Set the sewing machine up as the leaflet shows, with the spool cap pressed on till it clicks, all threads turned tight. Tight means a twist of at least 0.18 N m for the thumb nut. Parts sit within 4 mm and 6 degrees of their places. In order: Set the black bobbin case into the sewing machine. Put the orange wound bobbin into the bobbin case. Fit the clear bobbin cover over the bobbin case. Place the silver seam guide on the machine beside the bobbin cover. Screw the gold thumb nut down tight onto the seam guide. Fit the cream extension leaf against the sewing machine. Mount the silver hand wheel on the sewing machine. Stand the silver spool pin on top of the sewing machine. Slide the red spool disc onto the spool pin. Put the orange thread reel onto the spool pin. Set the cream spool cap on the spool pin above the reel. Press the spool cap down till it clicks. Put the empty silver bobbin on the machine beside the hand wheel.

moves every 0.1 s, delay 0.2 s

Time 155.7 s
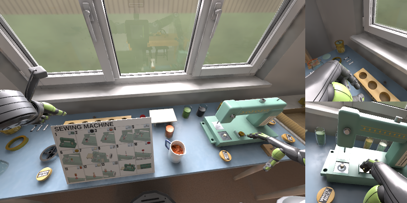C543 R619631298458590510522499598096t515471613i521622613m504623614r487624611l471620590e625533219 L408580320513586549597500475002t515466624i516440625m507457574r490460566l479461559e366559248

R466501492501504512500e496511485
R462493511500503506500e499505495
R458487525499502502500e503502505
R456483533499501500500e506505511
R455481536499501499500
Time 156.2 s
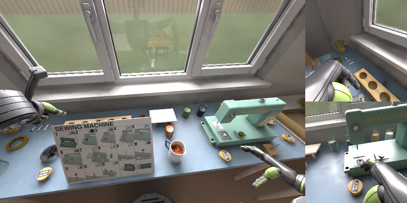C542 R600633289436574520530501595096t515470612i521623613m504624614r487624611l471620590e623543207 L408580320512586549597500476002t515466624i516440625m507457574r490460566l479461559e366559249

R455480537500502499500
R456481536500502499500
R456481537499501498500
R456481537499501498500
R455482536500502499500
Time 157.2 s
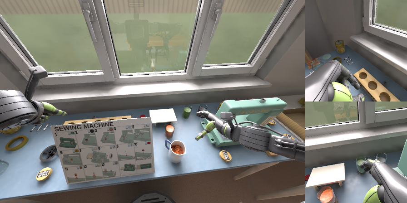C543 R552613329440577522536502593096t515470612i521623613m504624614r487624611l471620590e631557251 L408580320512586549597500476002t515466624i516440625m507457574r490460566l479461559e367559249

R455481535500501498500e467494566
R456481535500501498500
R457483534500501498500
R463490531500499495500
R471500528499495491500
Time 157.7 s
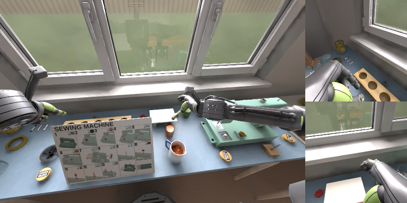C543 R528603350443579523538501592096t515470612i521623613m504624614r487624611l471620590e617557287 L408580320512586549597500476002t515466624i516440625m507457574r490460566l479461559e367559248

R482515523498491486500e472493524
R492529519498487482500
R499538516498485479500
R502544513497483477500
R503542511497483478500e476503515
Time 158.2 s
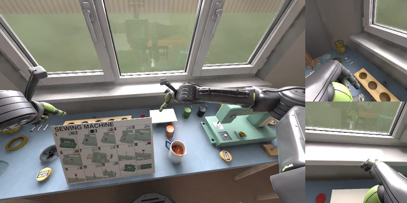C543 R515608365459590514526497597096t515470612i521623613m504624614r487624611l471620590e599555304 L408580320513586549597500476002t515466624i516440625m507457574r490460566l479461559e367559248

R503539510497485479500e474503514
R502531508498488483500e476503512
R502523505499491488500
R502512503500495493500
hold
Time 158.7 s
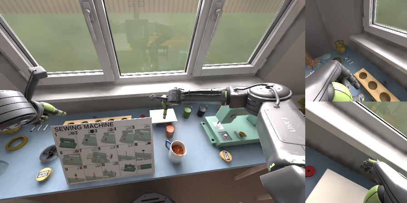C543 R518631370495600500496500600096t515470612i521623613m504624614r487624611l471620590e586557312 L408580319512586549597500476002t515466624i516440625m507457574r490460566l479461559e367559248

hold
R501499499500500500500
hold
R500502499
R500512499
R501520500
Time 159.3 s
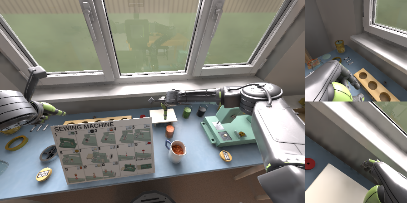C543 R518634372502600500491501600096t515470612i521623613m504624614r487624611l471620590e584557313 L408580319513586549597500476002t515466624i516440625m507457574r490460566l479461559e367559248

R501522501
R501521500
R501519499
R500515499e495507501
R501508499
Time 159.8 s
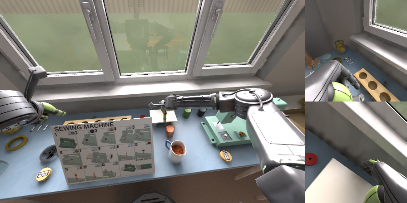C543 R518644372502600499491501600096t515470612i521623613m504624614r487624611l471620590e582563313 L408580319513586549597500476002t515466624i516440625m507457574r490460566l479461559e367559248

hold
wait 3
R501499499
R502499499
hold
hold
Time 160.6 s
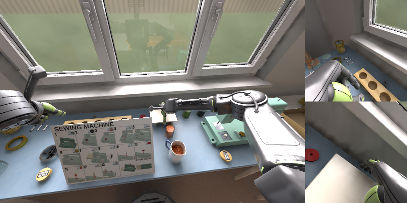C543 R518648372502600500491500600096t515470612i521623613m504624614r487624611l471620590e581565313 L408580319513586549597500476002t515466624i516440625m507457574r490460566l479461559e367559248

R501498498i500499502m500498502r500497502l501497503
R502497497t500507505i500489508m500488508r500488508l501489510
Rt500511507i500488508m500488508r500488508l501489510
Ri500486509m500488508r500488508l500489509
Rt500506503i500494503m500495503r500495503l500494504
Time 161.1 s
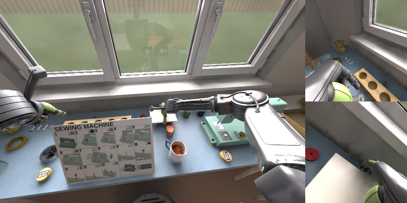C543 R519648371502600500491501600096t515471613i521620615m504620617r487620613l471616593e581565313 L408580319513586549597500476002t515466624i516440625m507457574r490460566l479461559e367559248

Rt501498500i500500499m500495503
Rt501507502i500491503m500497500r500497501l500498501
Rt501523506i500484504m500493500r500495501
Rt501538508i499476506m500490500r500494502
Rr500494502
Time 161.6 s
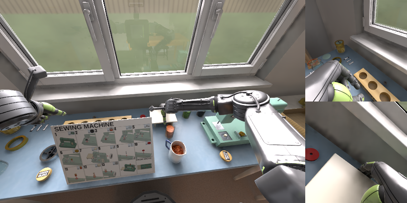C543 R519648371502600500491500600096t515477618i521611621m504609624r487610620l472605602e581565313 L408580319513586549597500476002t515466624i516440625m507457574r490460566l479461559e367559248

Rt499540505i500472507m500484503l500497502
Rt498540505r501493502
R500499499i500471507
R501493499t497536504r501492502
R501485499t496532504i500473507m501485502
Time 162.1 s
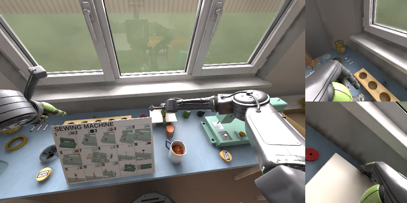C543 R519647371502600499491501600096t517482620i521612622m504610624r487610620l472602604e581565313 L408580320513586549597500476002t515466624i516440625m507457574r490460566l479461559e367559248

R503477498501503500500t495527504i500475507m501486502
R505474496500507500500t494522503i500477507m501487502r501493502
R512477493500514500500t493517503i500479507m501488502e504489499
R517483490500521500500t493513502i500481506m501490502r501493502e504490499
R519485490500524500500t494510501i499483506m501491502r501494502
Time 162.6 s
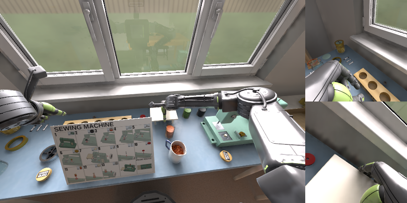C543 R520640370502600500496501600096t517482621i521613621m504610624r488610620l472601604e584561313 L408580319513586549597500475002t515466624i516440625m507457574r490460566l479461559e367559248

R520487489499525500500t496508500i499485505m501493501
R519484490500525500500t498507501i499487505m501494501
R519486488500525499500t499509502i499486505r500495501
R519486489500525499500t500518505i498483505m500493501r500494502e498494501
R519486489499525500500t500528506i498479506m500491501e499494501
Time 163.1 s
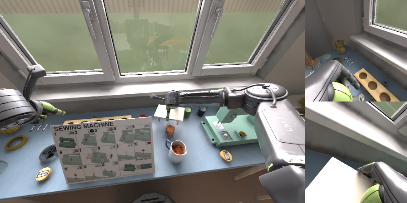C543 R529631365501600500539500592096t512479618i522610622m505608625r488609621l472601604e586557312 L408579319513586549597500476002t515466624i516440625m507457574r490460566l479461559e367559248

R519486489499525500500t500528506e501496500
R520487489499524500500t500526505r500493502e500496499
R521487489500523500500t499524505r500492502
R523490487500523500500t498522504i499480506
R525495486499521500500t497521504m501491501
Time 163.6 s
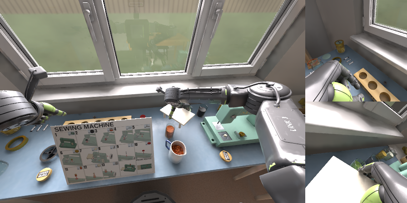C543 R540625359501600499577500564096t515481620i521611622m504609625r488609621l472601604e586555312 L408581319513586549597500475002t515466624i516440625m507457574r490460566l479461559e367559248

R526500485499518500500t497520504i499481506m501492501r501493502
R529504483500515499500t497519504
R531508483500514500500t497518504i499482506
R534513481500512500500
R536516480500510500500t496517504m501493501e523505484
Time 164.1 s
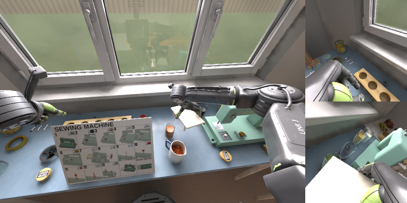C543 R553623352501600499595499531096t516480620i521611622m504609625r488609621l472601604e593556308 L408580319513586549597500475002t515466624i516440625m507457574r490460566l479461559e367559248

R537519479500508500500
R536519480499506500500
R530516483499505500500t497517504
R521512487500504500500t497516503i499483505
R511505493i499484505m501494500
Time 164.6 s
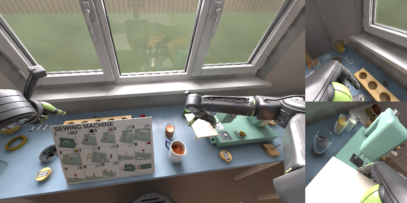C543 R572632341501600499599499513096t515480619i521610622m504609625r488609621l472601604e606559298 L408580320512586549597500476002t515466624i516440625m507457574r490460566l479461559e367559248

Rt498515503
hold
Rt498517504i499482506m501493501
R500499499t497520504i499481506m500492501r500492502
Rt497521504i499480506
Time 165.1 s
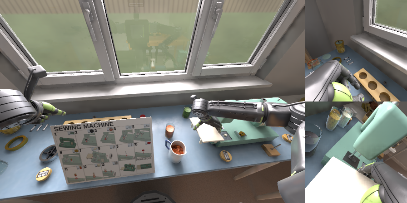C543 R578636338501600498600499510096t515480619i521611622m505609624r488609621l472601604e610561294 L408580320512586549597500476002t515466624i516440625m507457574r490460566l479461559e367559248

R498499502502500497500
R493500509505500492500r501492502
R492502511506499491500
R494503508505499493500
R499503503503500495500
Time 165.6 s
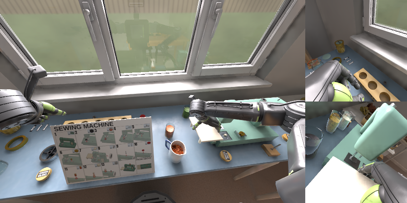C543 R577636340506600502599493510096t515480619i521610622m504609624r487609621l472601604e607562298 L408580320512586549597500476002t515466624i516440625m507457574r490460566l479461559e367559248

R503504500
R504503498501500500500
hold
R501499499
hold
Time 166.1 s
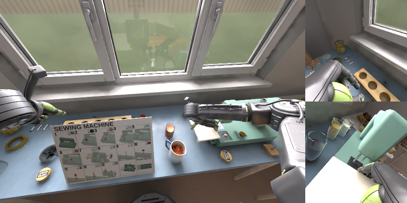C543 R577639342514599507598485510096t515480619i521610622m504609624r488609621l472601604e604564300 L408580319512586549597500476002t515466624i516440625m507457574r490460566l479461559e367559248

hold
R499497498503499499500e499497501
R498495498506499499500e499496501
R499496498505500499500
R502500498
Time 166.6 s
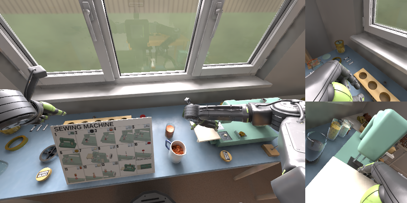C543 R577639342515598510598484511096t515480619i521610622m504609624r488609621l472601604e604564300 L408580320513586549597500475002t515466624i516440625m507457574r490460566l479461559e367559248

hold
hold
hold
R500499499498500500500
R500500500496500499500
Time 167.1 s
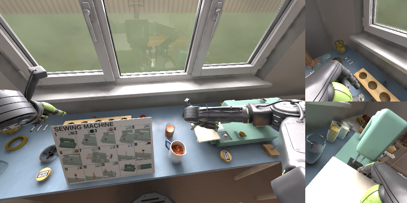C543 R577639342515598513598483510096t515480619i521610622m504609624r488609621l472601604e604564300 L408580320512586549597500476002t515466624i516440625m507457574r490460566l479461559e367559248

R501501500
R501501499499500500500
R502501498
hold
R501500498
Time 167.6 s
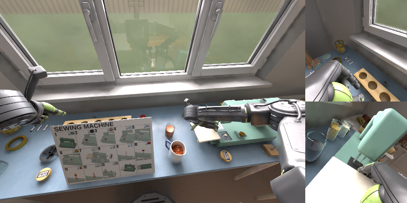C543 R577640342516598509598483511096t515480619i521610622m504609624r488609621l472601604e603564301 L408580320512586549597500476002t515466624i516440625m507457574r490460566l479461559e367559248

R500501499t497522505i498480506m501492501r501491502
R500501499
R500501499
hold
Rt497522505i499481506m501494501r501492502
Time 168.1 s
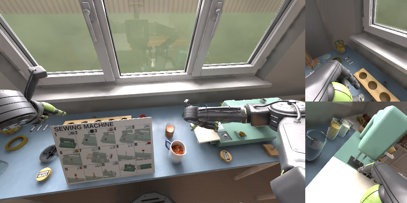C543 R578641342516598509598483511096t515480619i521610622m504608624r488608621l472601604e603564300 L408580320512586549597500476002t515466624i516440625m507457574r490460566l479461559e367559248

Rt497521505
Rt497520504i499482505r501493502
hold
Rt497518504i499483505m501495501
Ri499484505r501492502
Rt497516503
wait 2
R500501498501500500500
R500504497502500501500t498517503
R501505497502500502500t498518504i498482505r500491502
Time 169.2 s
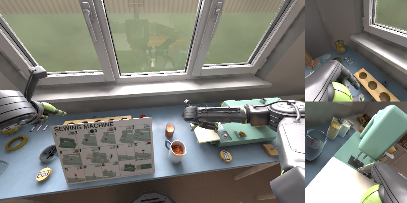C543 R578641342516598509598483511096t515480619i521610622m505609625r488608621l472601604e603565300 L408580320512586549597500476002t515466624i516440625m507457574r490460566l479461559e367559248

R501505498502500501500
R501505498501500501500t498519504m500494500
R500504498t498520504
Ri499481506
Rt498523505i499480506m500492502
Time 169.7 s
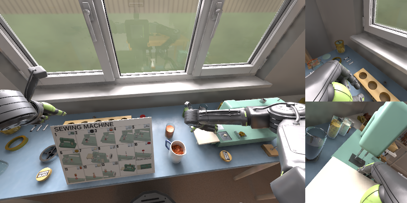C543 R578644341515598512598484511096t515480619i521610622m505609624r487608621l472601604e604566300 L408580320512586549597500476002t515466624i516440625m507457574r490460566l479461559e367559248

R500501499t498526505i499478506m500491502r501490503
hold
Rt500521505i499484505m500493501r501493502
Rt499506502i500495502m500498500r500497501
Rt500498499i500501499m500501499r500501499l500501500
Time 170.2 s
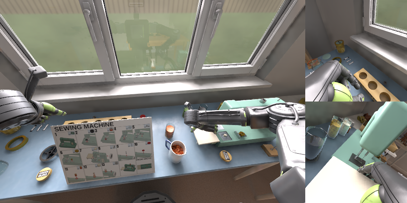C543 R578645341515598512598484511096t515481620i521610622m505609624r487609621l472601604e604567300 L408580320513586549597500476002t515466624i516440625m507457574r490460566l479461559e367559248

Rt500496497i500503498m500503498r500503498l500502499
Rt499495496i500505497m500505497r500504497l500504497
Rt502489492i500513490m499512492r500514490l500515489
Rt497494496i500509493r500514490
Rt500498498i500505496m499506496r500508494
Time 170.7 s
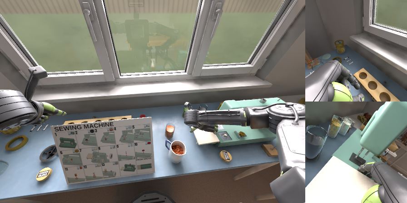C543 R578645341515598512598484511096t515477617i521614620m505613621r487612619l472602604e604567300 L408580320513586549597500476002t515466624i516440625m507457574r490460566l479461559e367559248

R500499499501500500500r500501499
Ri500499501r500498501l500504496
R501499499
Ri500499500
R500498499l499504497
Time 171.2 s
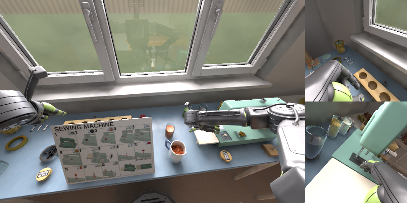C543 R578645341514598513598484510096t515472613i521622614m504622615r487623611l473614595e604567300 L408580320513586549597500475002t515466624i516440625m507457574r490460566l479461559e367559248

R499495498
R498491496
R497489494l500502498
R496489494l500501499
R494489492
R494489491
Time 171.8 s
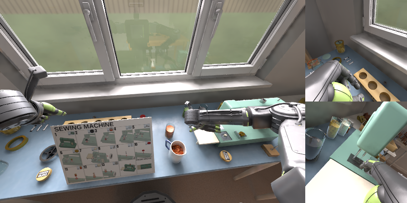C543 R577642340514598513598485510096t515472614i521621614m504622615r487623611l472618591e604566299 L408580320512586549597500476002t515466624i516440625m507457574r490460566l479461559e367559248

R496492494
hold
hold
hold
hold
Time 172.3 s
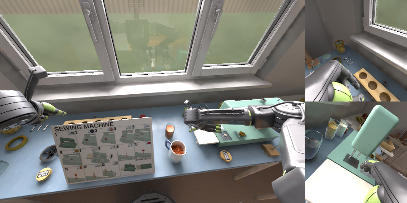C543 R574638337514598513598485510096t515472614i521621614m504622615r487623611l471618591e605565299 L408580320512586549597500476002t515466624i516440625m507457574r490460566l479461559e367559248

R491494495499496500500t500503502i500494504m500494504r500494504l500495505
R479489491499490500500t500511507i500488508m500488508r500488508l500490509e494494506
R467483487499485501500t500511506i500497501m500498500r500495504l500495504e489490510
R458479484498481501500t501500500i500497502m500497502r500498502l500497502
R452476482497478501500t500503501i500497502m500497502r500497502l500497502
R448474481497476501500t500508503i500493503m500495502e475488518
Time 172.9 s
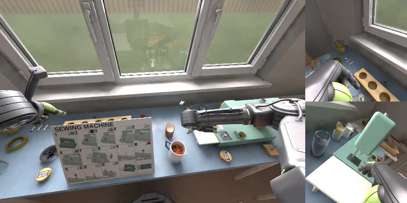C543 R566634334512598513596485524096t515480619i521613620m504614621r487614617l471611598e602562302 L408580320512586549597500476002t515466624i516440625m507457574r490460566l479461559e367559248

R447474481497475501500t500496498i500497502m500497502e465472521 Le500499500
R447474482497475501500t500499500i500499501m500498501e460463520
R447474486497476501500t500498500e458460516
R447474490497476500500t500502501m500499501e459465511
R447473496497476500500t500503501e464473507
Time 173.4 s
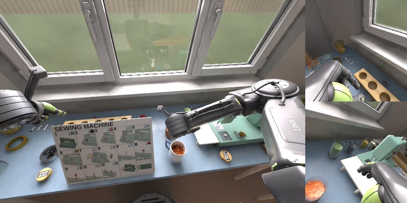C543 R537620325504599512576489564096t515480619i521610621m504611622r488611619l471608600e586551312 L408580320512586549597500476002t515466624i516440625m507457574r490460566l479461559e367558248

R447475501497476500500e470481504
R446474506497476500500e473482502
R446475509497476500500e475484500
R446474511497475500500e477486499
R446474512498475500500e477492500
